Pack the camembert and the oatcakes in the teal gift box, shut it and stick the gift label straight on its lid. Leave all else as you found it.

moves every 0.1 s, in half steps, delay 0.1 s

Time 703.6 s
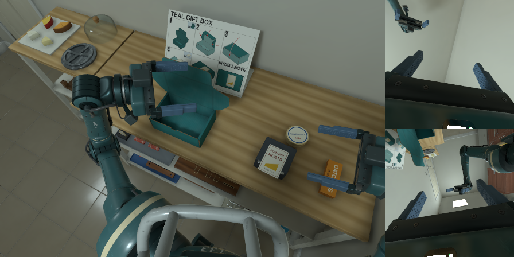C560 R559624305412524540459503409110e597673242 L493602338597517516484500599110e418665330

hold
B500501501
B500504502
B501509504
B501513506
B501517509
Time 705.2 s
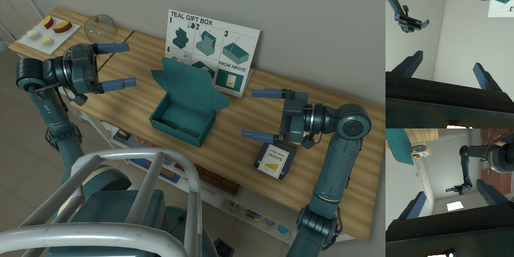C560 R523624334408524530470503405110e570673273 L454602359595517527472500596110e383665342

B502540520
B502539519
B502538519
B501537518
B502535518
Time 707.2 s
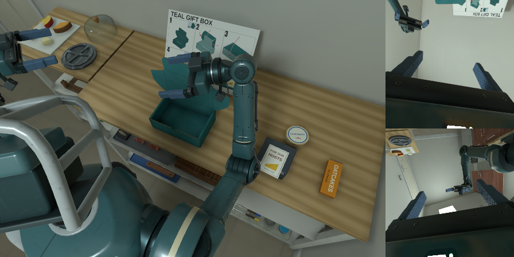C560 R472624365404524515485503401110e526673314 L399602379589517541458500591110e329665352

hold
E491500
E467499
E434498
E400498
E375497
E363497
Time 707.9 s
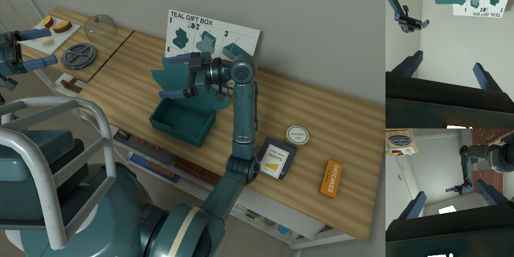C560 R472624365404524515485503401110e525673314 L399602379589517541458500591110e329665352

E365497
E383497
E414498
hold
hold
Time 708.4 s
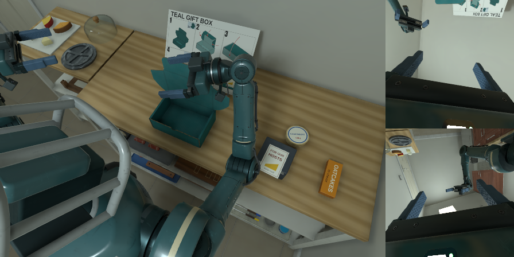C560 R472624365404524515485503401110e525673314 L399602379589517541458500591110e329665352

hold
hold
hold
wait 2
R519518518505502485470 L483464502487494507460
R536536535509506469500 L470432509474490511460
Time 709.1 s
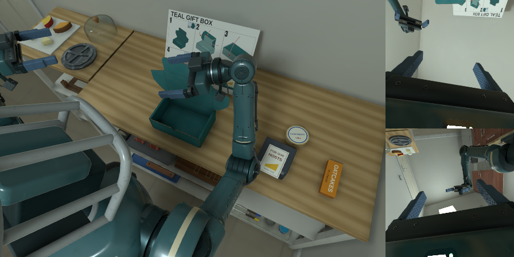C560 R472624365404525515485504401110e525673314 L399602379589518541458501591108e329665352

R543540537512506466500 L478430523469492505460
R541538532511504471500 L497452541470498495460
R543540534509504469500e534468490 L511472561474502486460e456392418
R551542537511504465500e541464486 L520492577477508478460e473416443
R561546536514504462500 L526510580480512470468
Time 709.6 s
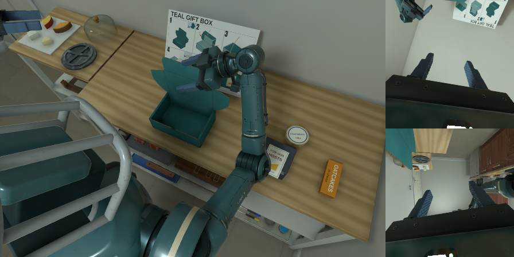C560 R483635374416549523484518403080e532666313 L396589389588527538455524586063e313633336

R568550537514504462500 L526530580484512463500
R570552536514502462500 L516544570490512460500
R573548530514500462500 L510556554494510462500e519610543
R580550524514498462500 L508562547493506460500e528630542
R583556515511496462500 L516566546491500462500
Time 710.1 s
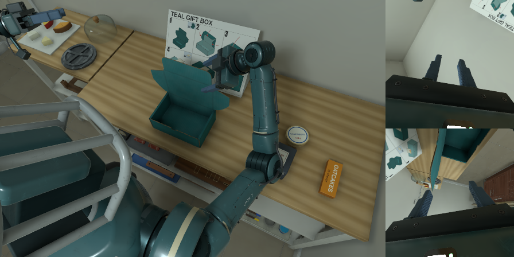C560 R501648382437571531492534406080e539659310 L401599407596501527475545586036e315640340

R586564507510494461500 L528568548487496463500
R585568497507490461500 L542566545481490468500
R585568488504486461500 L550564544477486472500
R588566480503484462500 L550564538475482474500
R591562472501484463500 L547566535474480475500
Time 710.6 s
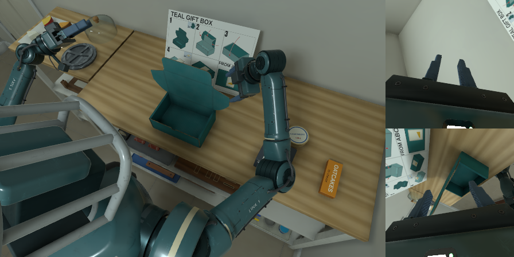C560 R524664382462587532513539409080e545659303 L411617418591478536485563576036e323664344

R594560463498482463500 L544568530472480477500
R595556458497480465500 L540566525472480479500
R598552452495480466500 L539566524471480481500
R598548446494478467500 L538562520469480482500
R598546444495478469500 L536562515468480486500
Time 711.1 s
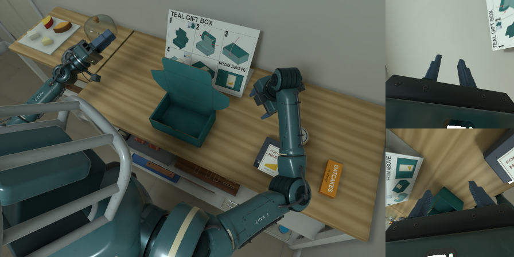C560 R551681370488596525542528414080e554660289 L423636426576473560488584553036e326668346

R597544439495478472500 L529560511465482492500
R593542435496478476500 L520554506463484496500
R591540431496478476500e526494423 L517552503462486500500
R587538429498478477500 L516548502462488503500
R586538428499476479500 L516546502459490503500
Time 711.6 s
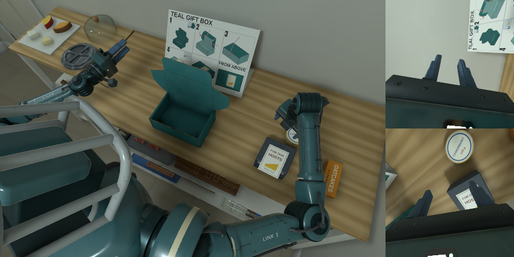C560 R573691354504598521562514423080e560661274 L428649427566490575486596525036e326659351

R583538425501476483500 L517542503459492503500
R580536422502478484500 L520538503460494504500
R579536418502478484500 L518536505460496504500
R576536417503478486500 L518532505459498506500
R572536419505478490500 L518530505460498507500
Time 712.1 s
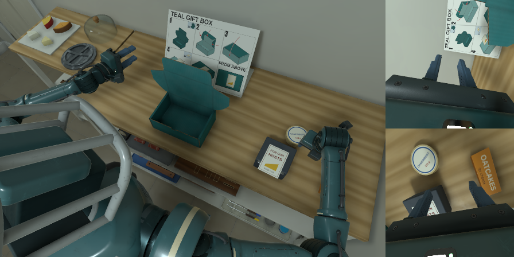C560 R594700334514596525578504438080e563657252 L433659428560520577482598489036e330654357

R569540419505478490500 L520528506460500507500
R570546420507478490500 L518530505459500506500
R559542434507482490500 L513522505466502505500
R534522463503490494500 L507512502481502504500
R509506489501496499500
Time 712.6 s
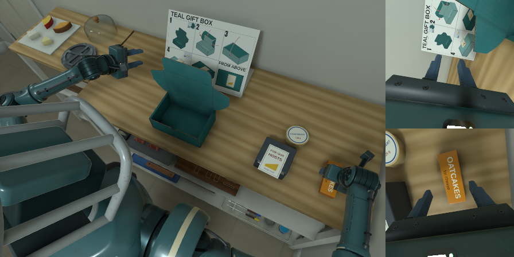C560 R611711315518593533588500453080e562649234 L437665429558547566477588458036e336651363

L500502500
hold
R501514504500500500491 L503504500493500501500
R509548519 L506512503479502504500
R516574529499502501500 L510518505466504505500
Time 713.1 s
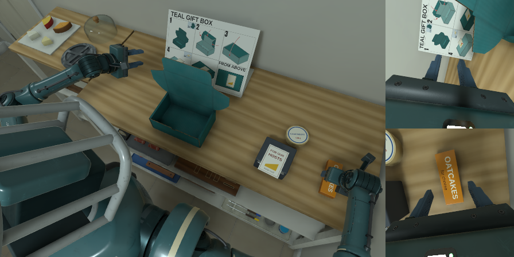C560 R612714316517593534589500454071e561651235 L437667430558552563475584452036e338651365

R516578532 L513522505460504504500
R512558522 L510518502467504503500
R505530509500500497500 L503508500483504502500
L500502500493502501500
R500500500
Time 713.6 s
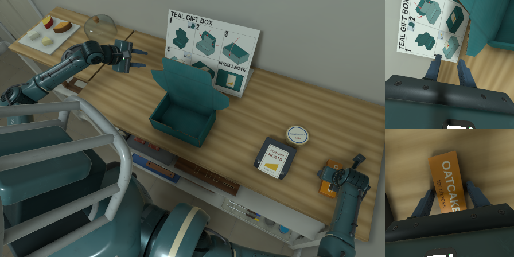C560 R614727320518593533588500453071e561661243 L439670430558566547471571436036e343650368

R500500500500500500469
hold
hold
hold
hold
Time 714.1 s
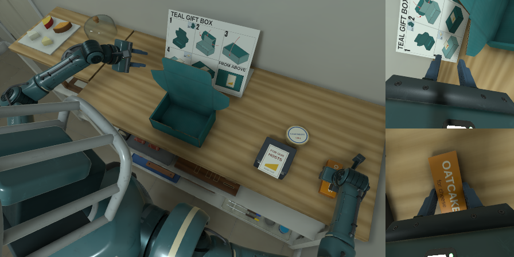C560 R614727320518593533588500453052e561660243 L439670430558567547472571435036e343649368

hold
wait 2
R496454504 L501508501486502502500
R484412509500500503500 L504514502470506503500
R457404527500500506500 L507516502462508503500
R425430543500498511500 L506516500460508502500
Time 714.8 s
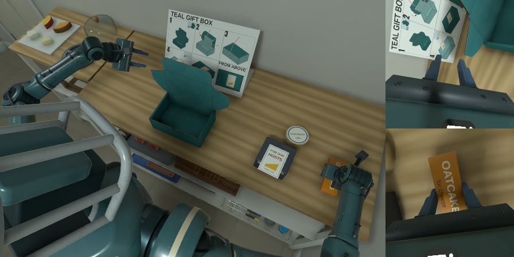C560 R613718321517593533588500453051e562657241 L439672430558572539470563429036e346649370

R409442550500498511500 L504516499460510502500
R408446548500500511500 L501516499462510503500
R402450548500500511500 L500516497462510503500
R400456545500498511500 L499516496460510502500
R397468542500498511500 L499514493462510500500
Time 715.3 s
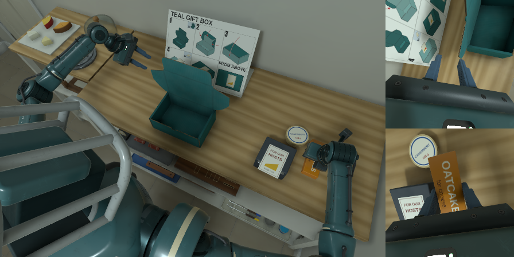C560 R591702333509594532588508453051e562656244 L440676430558581507462534414036e357649375

R391478542498500510500 L497514491462510500500
R390484543498500507500 L497514491462510500500
R390486541498498507500 L497514491465508500500
R388488539498498507500e494520552 L497508494477506499500
R389488536497500506500e493518556 L497502497492502500500
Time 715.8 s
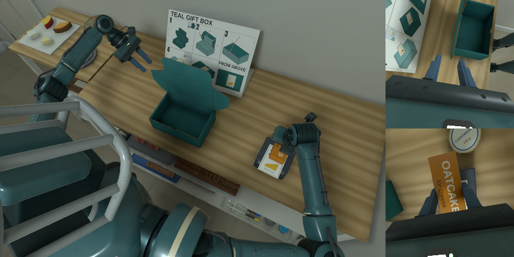C560 R563696344501595531588514454051e562661254 L440679427557578474455503411036e370649378

R387488535
R389490533497498503500
R390492532
R389494531499500499500
R389496528500500497500
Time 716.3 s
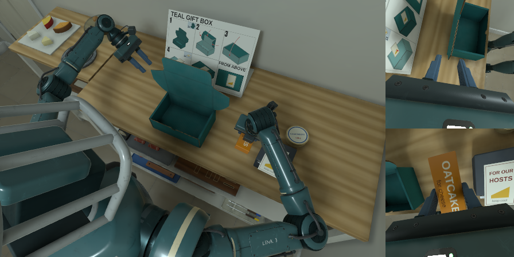C560 R534694353498596529588515454051e558666271 L439680427557576470454500411036e372649379

R389498531499498496500
R394502536500498494500
R395506544503500492500
R397510548506500489500e446494586
R398512549507500487500e445480585
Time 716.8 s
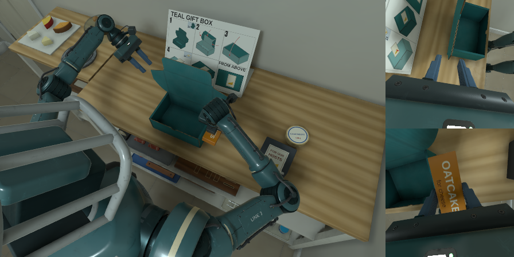C560 R503694364504596529588510454051e544671298 L439680427557576470454500411036e372649379

R402512551508500485500e434482584
R408512548508502482500e423490578
R441508531505502487500
R480502511502500496500 L500500500
hold
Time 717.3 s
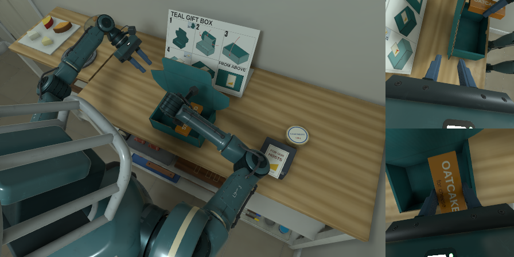C560 R483697375517593533589500453051e531668313 L439680427557576470454500411036e372649379

R501498499500500500500
hold
R500500500
hold
hold
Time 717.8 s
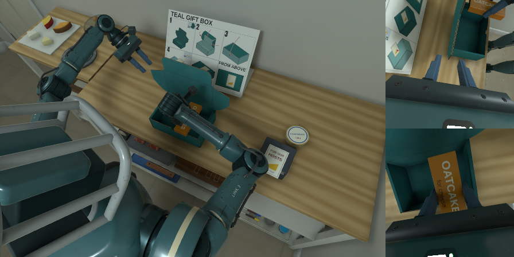C560 R483697375517593533589500454051e531668313 L439680427557576470454500411036e372649379

hold
R503500500
hold
hold
hold
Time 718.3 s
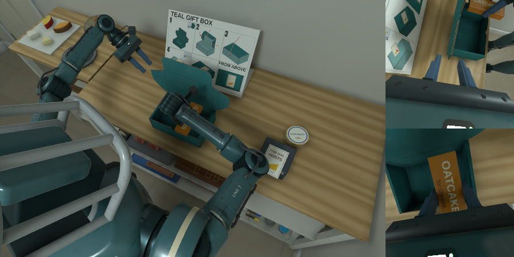C560 R483697375517593533589500454051e531668313 L439680427557576470454500411036e372649379

R514518520
R526536539
R524542538
R512540522
R503552509
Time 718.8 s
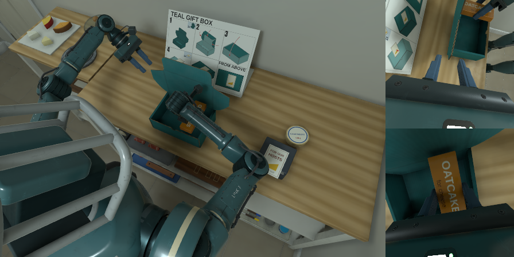C560 R487704381517593533589500454051e531669312 L439680427557576470454500411036e372649379

R500566503
R501576501
R503576503
R504564504
R503544506500500500511e494512497
